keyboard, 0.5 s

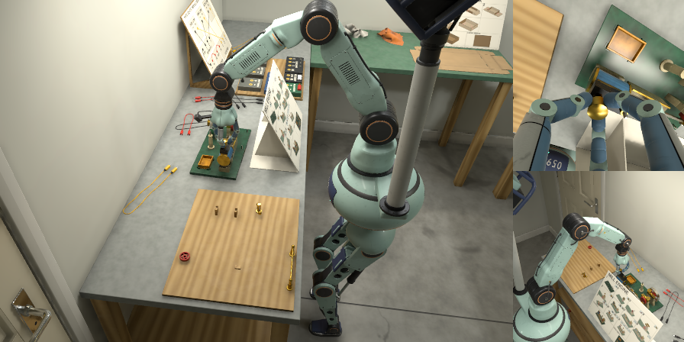R -93 845 1160, -1 100 -1, 21 1 98, 17, tips 0 -17 146, 14 8 146, -15 9 146. Base. Camera 1853, 2 65 76, 100 -3 0

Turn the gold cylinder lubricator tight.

> a1 e54 x15
